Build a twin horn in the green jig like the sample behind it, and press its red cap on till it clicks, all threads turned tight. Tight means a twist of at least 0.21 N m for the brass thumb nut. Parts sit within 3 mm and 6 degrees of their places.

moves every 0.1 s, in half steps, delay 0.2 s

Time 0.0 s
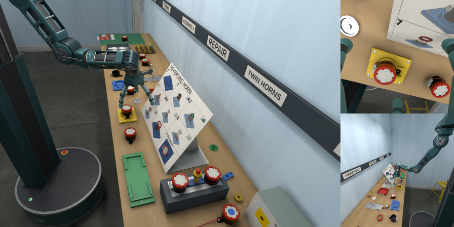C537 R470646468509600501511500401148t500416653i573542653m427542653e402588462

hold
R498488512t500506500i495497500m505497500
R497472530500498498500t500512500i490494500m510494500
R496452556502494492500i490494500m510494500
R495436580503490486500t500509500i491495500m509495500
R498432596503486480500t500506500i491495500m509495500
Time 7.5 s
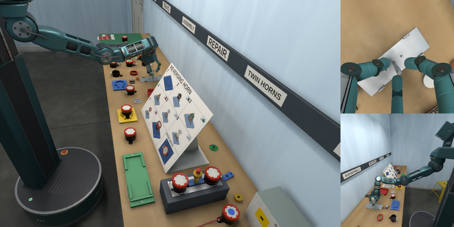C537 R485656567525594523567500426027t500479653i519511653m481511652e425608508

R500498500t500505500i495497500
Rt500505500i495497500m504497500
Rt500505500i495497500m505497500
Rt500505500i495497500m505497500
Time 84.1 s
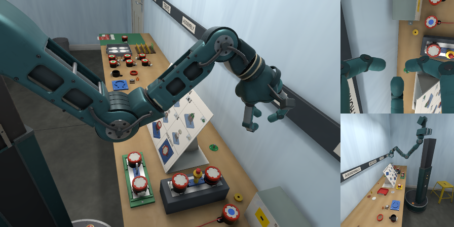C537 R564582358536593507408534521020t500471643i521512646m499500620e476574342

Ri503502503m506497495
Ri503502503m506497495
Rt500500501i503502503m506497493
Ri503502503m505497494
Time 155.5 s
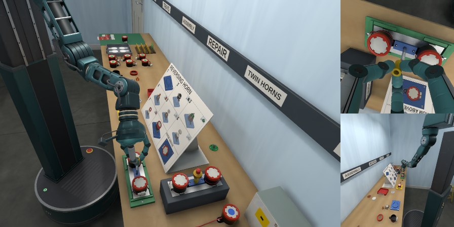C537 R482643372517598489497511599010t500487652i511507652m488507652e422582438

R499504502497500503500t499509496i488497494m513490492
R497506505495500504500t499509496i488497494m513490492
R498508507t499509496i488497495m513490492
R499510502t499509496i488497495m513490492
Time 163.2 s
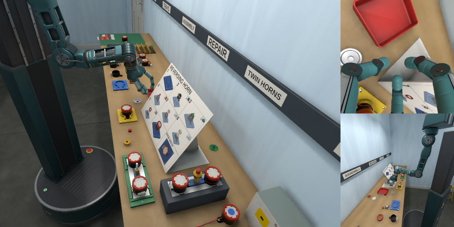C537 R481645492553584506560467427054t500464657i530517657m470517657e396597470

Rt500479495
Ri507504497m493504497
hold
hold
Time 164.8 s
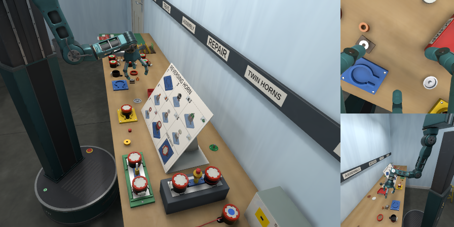C537 R459645539513599511526507404098t500438653i547527653m452528653e402595482

R481556548489514514500t500508499i490494490m510494492
R490544524495506506500t500508500i489494486m510494489
R496524507t500511498i490494489m511494487
R498508501t500512493i490495493m510494491
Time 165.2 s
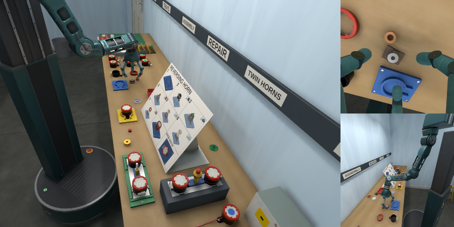C537 R453657553500600500513500401071t500448652i534519646m465520648e407591491

Rt500511490i497498498m508495495
Rt500512487i497498499m502499498
Rt500512490m503498499
Rt500510494i498499500
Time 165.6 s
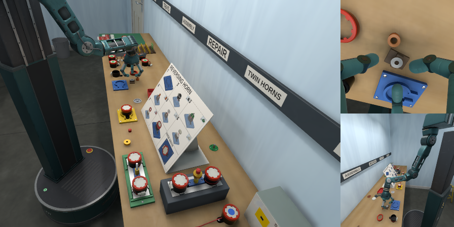C537 R452659554500600501513501401046t500462644i524514637m476514637e407591491

Rt500503501i497498499m503498499
Ri491495496m509495496
Rt500498499i499500500m500500501
R500502500t500503498m498501501
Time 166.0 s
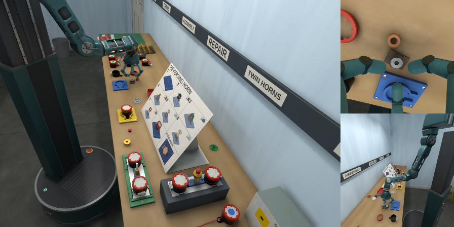C537 R453659554500600501513501401036t500472638i522513636m478513636e407591491

R498518501498498501500
R496534501498496501500
R496540501
R498536501
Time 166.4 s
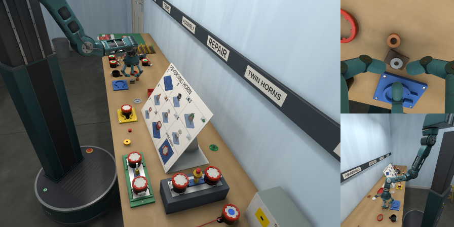C537 R452662554500600500514500401034t500474637i521512636m478513636e408591492

R500520500
hold
hold
R499500498
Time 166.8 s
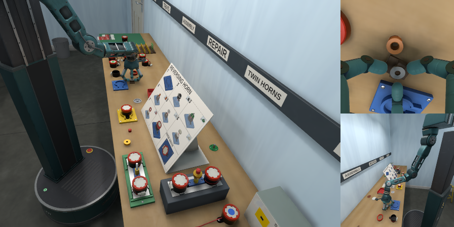C537 R452668554500600500514500401035t500474637i522513636m478513637e409590493

Rt500503500i498499500m503499500
Rt500505500i496498500m504497500
R500502500
Rt500504500i496497500m504497500
Rt500504500i496498500m501500500
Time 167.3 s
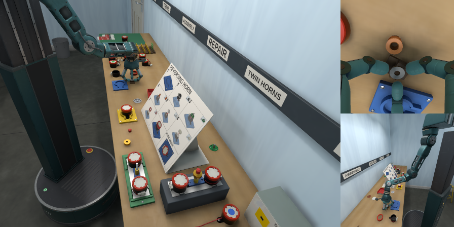C537 R452668554500600500514500401029t500478637i520511636m480512637e409590493

Ri496498501
Rt500504499i496498500
Rt500504499i496498500
Rt500500499i499499499m502499499
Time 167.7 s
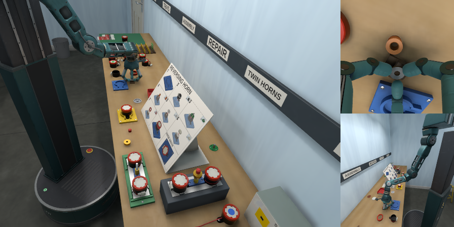C537 R452668554500600500514500401021t500482637i515509636m481511637e409590493

Rt500501498i497498497m505497497
Ri496498497
Rt500502499
R500498500t500501500i498499499m502499499
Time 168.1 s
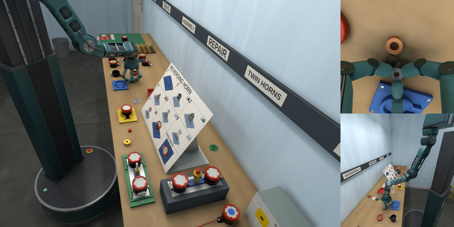C537 R452668554500600500514500401018t500483636i513508635m483510636e409590493

R500484500
R499470498501500498500
R501454489506504492500
R501444481513506488500
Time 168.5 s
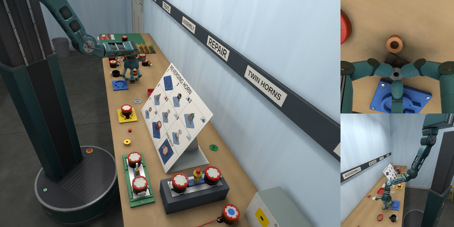C537 R452666554500600500514500401018t500483636i513508635m483510636e409591493

R500444471516510485500m502498499
R501452460518514484500t500502499
R504462451521520485500i497498499m504498498
R505468446521522485500
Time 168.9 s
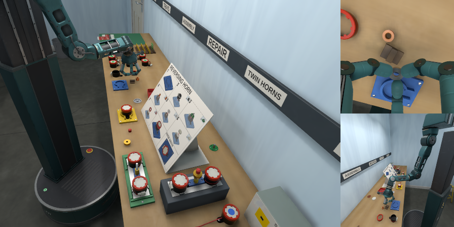C537 R452655549510599510509509401018t500483636i513508635m483510636e400595484

R503476455517518488500m504497498
R503484468512512492500i497498498m504497498
R502492485i498498498m503498498
R501498496t500501500i498498499
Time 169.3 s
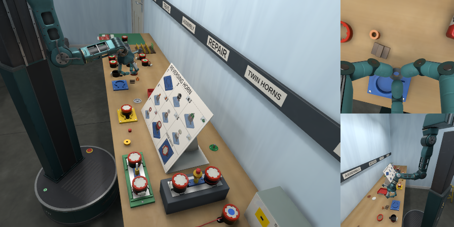C537 R453648539521595521497523403018t500483636i513508636m484509636e388597472

Ri498498499
Rm502498499
Ri498498498m502498499
Ri498498498m502498499 B500500496
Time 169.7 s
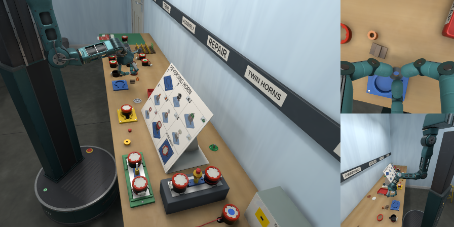C537 R454648538522595522496524403018t500483637i513508636m484509636e386598470

Ri498498498m502498499 B500500488
Rt500502499i499498499m502498499 B500500478
R502500499i498498499 B500500469
Ri498498498m502498498 B500500461
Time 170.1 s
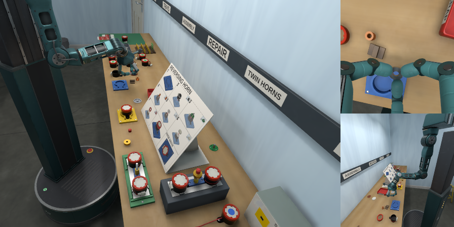C537 R455648535523595521492524403017t500483637i513508636m484509636e385598470

Ri498498498m502498498 B500500454
R499500498i499498498m501498498 B500500447
Ri499498499m501498499 B500500441
Ri499498499m501498499 B500500435
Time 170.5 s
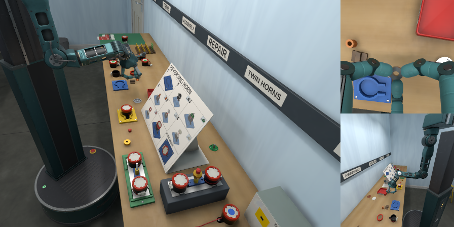C537 R462648522526595518479524405018t500483637i513508636m484509636e384598467

Ri499498499m501498499 B500500430
Ri499498499m501498499 B500500426
Ri499497499m501498499 B500500423
Ri499497499m501498499 B500500420
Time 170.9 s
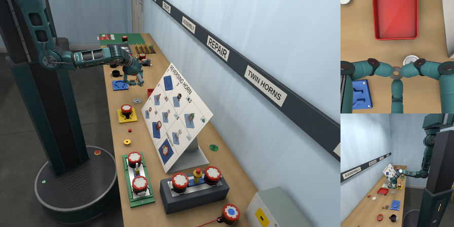C537 R469648501529595512460524411018t500483637i513508636m484509636e381598464

Ri499497499m501498499 B500500418
Ri499497499m501498499 B500500417
R501500498i499497499m501498499 B500500417
Ri499497499m501498499 B500500419
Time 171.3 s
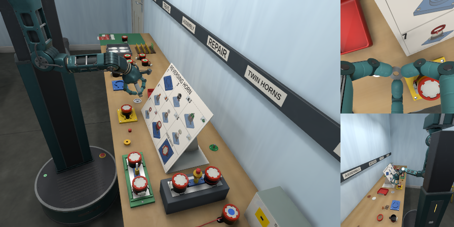C537 R472648479531595506442524422018t500483637i513508636m484509636e378598461

Ri499498499m501498499 B500500422
Ri499498499m501498499 B500500426
Ri499498499m501498499 B500500430
R499500502i499498499m501498499 B500500434
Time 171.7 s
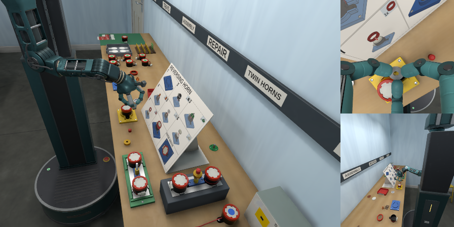C537 R468648450531595497423524440018t500483637i513508636m484509636e373598458

Ri499498498m501498499 B500500440
Ri499498498m501498499 B500500447
Rt500502498i499498499m501498499 B500500454
Ri499498499m501498499 B500500461
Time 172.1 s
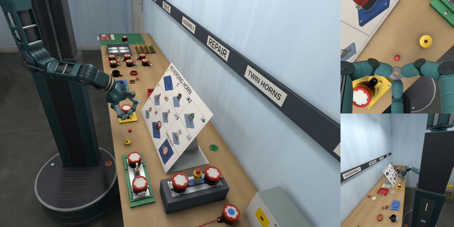C537 R461648432530595492414524456018t500483637i513508636m484509636e369598457

Ri499498499m501498499 B500500470
Rt500502499i499498499m501498499 B500500478
R502500502i499498499m501498499 B500500487
Ri499498499m501498499 B501500496
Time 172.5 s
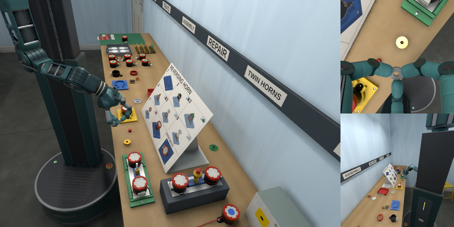C537 R456648423529595489410524464018t500483636i513508636m484509636e367598457

Ri499498499m501498499 B508500508
Ri499498499m501498499 B521500521
R501500496i499498499m501498499 B535501534
Ri499498499m501498499 B546502545
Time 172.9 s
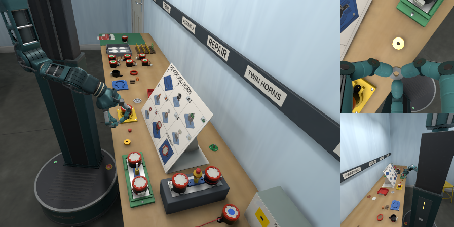C537 R457647422530595489410524463018t500483636i513508636m484509636e367598453

Ri499498499m501498499 B554503552
R501502494i499498499m501498499 B560503555
Ri499498499m501498499 B561503556
Ri499498499m501498499 B558503555
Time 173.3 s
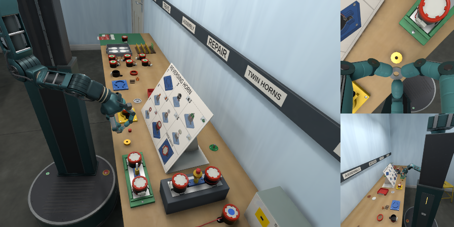C537 R465648412531595494417524450018t500483636i513508636m484509636e371598431

Ri499498499m501498499 B552503550
Ri499498499m501498499 B544502541
Ri499498499m501498499 B532501529
Ri499498499m501498499 B519501516
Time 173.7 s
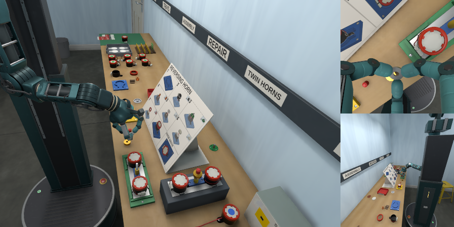C537 R475648405531595499426524437018t500483636i513508636m484509636e379598409

R497498505i499498499m501498499
Ri499498499m501498499
Ri499498499m501498499
Ri499498499m501498499
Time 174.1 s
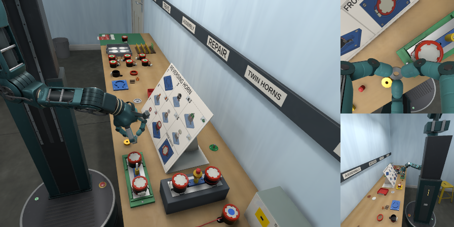C537 R477648403531595500427524435018t500483636i513508636m484509636e381598405

Ri499498499m501498499
Ri499498499m501498499
Ri499498499m501498499
Ri499498499m501498499
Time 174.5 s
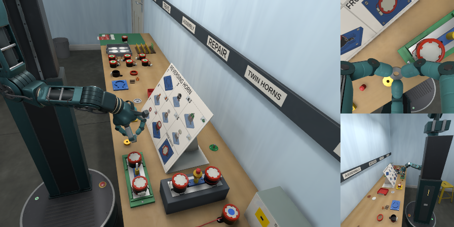C537 R477648403532595499427524435018t500483636i513508636m484509636e381598405

Ri499498499m501498499
Ri499498499m501498499
R502498492501502503500i499498499m501498499 B500500500
R507496474502508505500i499498499m501498499
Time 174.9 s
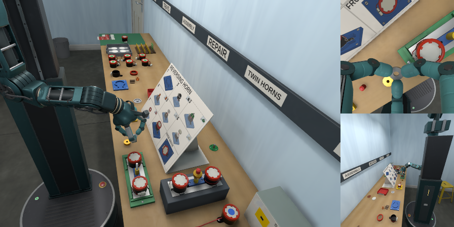C537 R476648404532595499427524435018t500483636i513508636m484509636e381598405

R512492455502516510500i499498499m501498499
R517488432505524516500i499498499m501498499
R522486419507530522500i499498499m501498499
R523494413507532526500i499498499m501498499
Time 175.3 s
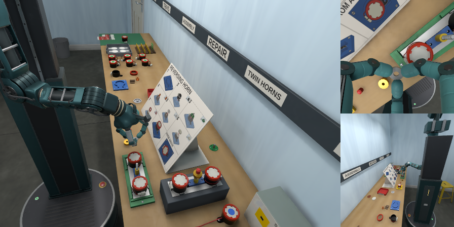C537 R479646394524597499419519444018t500483636i513508636m484509636e387597403

R522502419506532528500i498497499m502497499
R518506435503526524500i498497499m501497499
R511510456501518519500i498497499m502497499
R505514478501512512500i498497498m502497498
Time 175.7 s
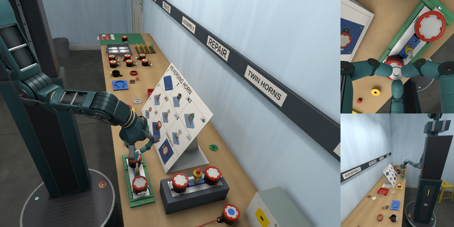C537 R483646377505600500406505465018t500483636i513508636m484509636e402594396

R502514492i498497498m502497498
R501508498t500503499i498497498m502497498
Ri498497498m502497498
R500500500500500500500i498497498m502497498
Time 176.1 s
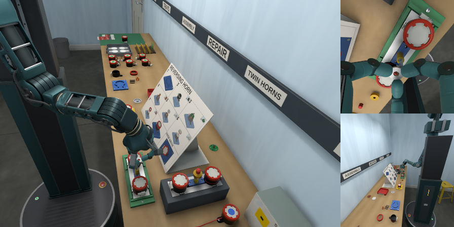C537 R483649374500600500405500470017t500483636i513508636m484509636e406592394

Ri498497498m502497498
R498500499i498497498m502497498
R496502498499500497500i498497498m502497498
R494504495t500503498i498497498m502497498
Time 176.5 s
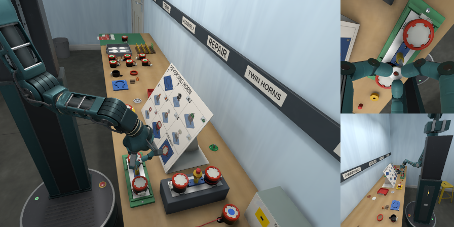C537 R483649374500600500405500470017t500483637i513508636m484509636e406592394

R492504494499500497500i498497498m502497498
R494506495i498497498m502497498
R497508496501500498500i498497498m502497498
R498510499i498497498m502497498
